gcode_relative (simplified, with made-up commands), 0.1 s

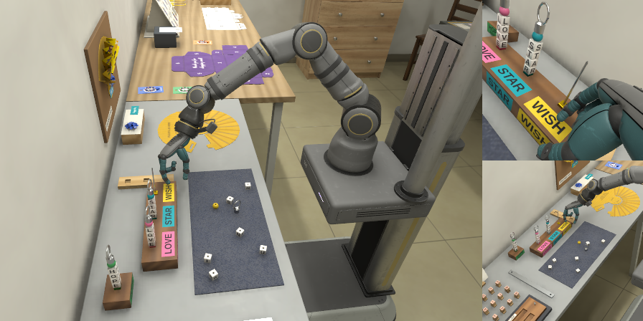R 580 82 54, -12 37 -92, 95 33 1, 21, tips 13 16 105, 13 63 105, 6 37 60. Camera 546 812 665, -15 -78 -60, -99 15 5

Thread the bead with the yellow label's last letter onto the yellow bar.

G91 G1 X-10.5 Y-0.2 Z-1.1 A-0.1 B-0.2 C4.1 S22.7
